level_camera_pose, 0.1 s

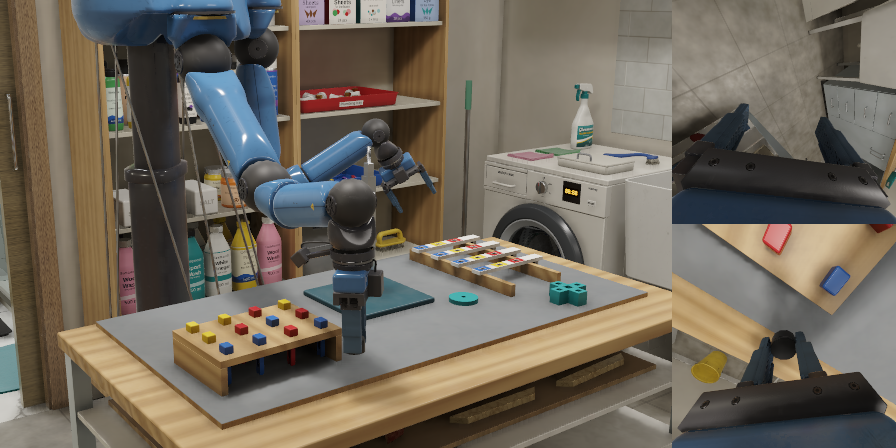R 28 541 1318, 2 100 -3, 18 3 98, 33. L 216 557 2379, 51 84 19, 86 -52 0, 94. Base. Camera 612, 0 26 97, 100 0 0
R507635580502600497518503598033 L554639845551584519586448500094 B500500500

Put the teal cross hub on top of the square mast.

R518631582506599492512507599021 L565638837553583518585451478094
